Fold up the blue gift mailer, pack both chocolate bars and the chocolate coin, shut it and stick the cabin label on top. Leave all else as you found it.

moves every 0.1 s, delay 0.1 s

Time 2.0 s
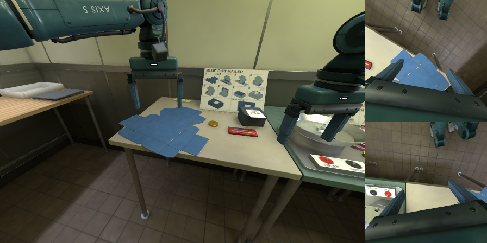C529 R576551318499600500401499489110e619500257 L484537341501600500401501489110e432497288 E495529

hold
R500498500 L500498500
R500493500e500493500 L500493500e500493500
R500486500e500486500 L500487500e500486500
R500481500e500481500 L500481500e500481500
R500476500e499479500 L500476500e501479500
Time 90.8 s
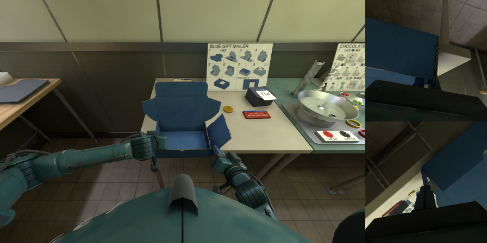C546 R533619329480536591409459496002e576611212 L471622341497575566400500496009e400582284 E500546

R499504500499500498500
R503504499500500513517
R507503488500499516500
R510501477500499513500
R513500476501501510500
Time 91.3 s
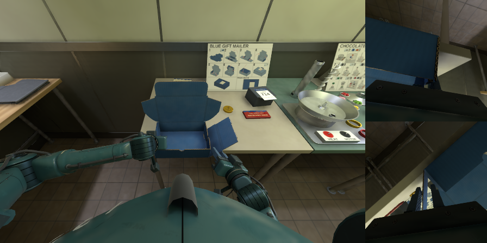C546 R536620324475535590415448496024e580607206 L472622341498575566400500497009e400581284 E500546

R519500483502502510500
R530499493503503516500
R540500500504505522492
R540502503505505522500
R534506503505505518482
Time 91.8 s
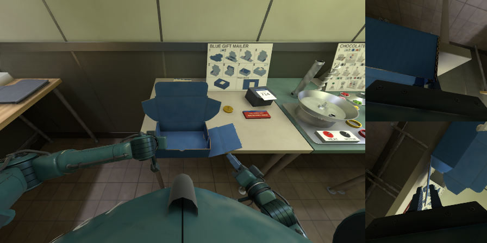C546 R553621320472521594435424498016e590598198 L471622341498575566400500496009e400581284 E500546

R523514503503503511500
R513520505
R505515517500501501500
R501507527
R500502520
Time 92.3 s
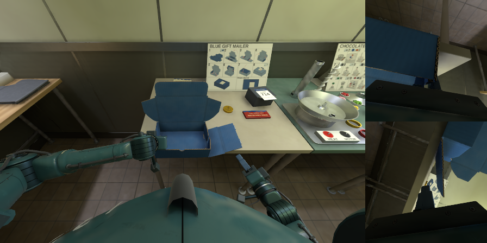C546 R559627327473516595443418498000e592601204 L471622341498575566400500496009e400581284 E500546

hold
R500500500
hold
R499498501500500501512
R495485503501501504500
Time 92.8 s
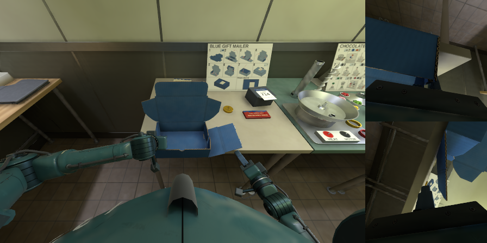C546 R559627329473516595444417498000e593602206 L471622341498575566400500496009e400581284 E500546

R490472505502502506528
R486470503502504508500
R483475501502504508528
R477477500502503505500
R470478500501501501523
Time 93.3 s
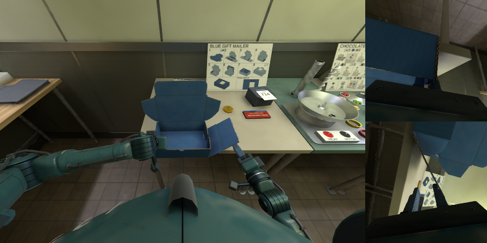C546 R551614330477510597454411498043e581606204 L471622341498575566400501496009e400581284 E500546

R465483500
R465489499e469508501
R477495499e486504502
Re505501503
R499500500e514499504
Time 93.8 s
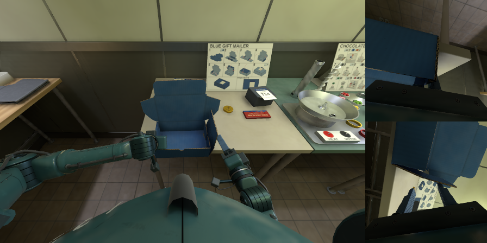C546 R538608330478510597453412498057e570609204 L471622341498575566400501496009e400581284 E500546

Re516499505
Re516499505
R499500500500500501514e515499506
R487502500e498502504
R473505500501500500500e476505501
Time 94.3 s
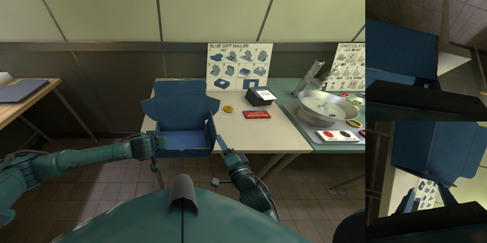C546 R536608330477510597454411498068e575609207 L471622341498575566400501496009e400581284 E500546

R476505500e481505502
R490502500e504502505
Re520500509
Re525499512
R499500500e528498514
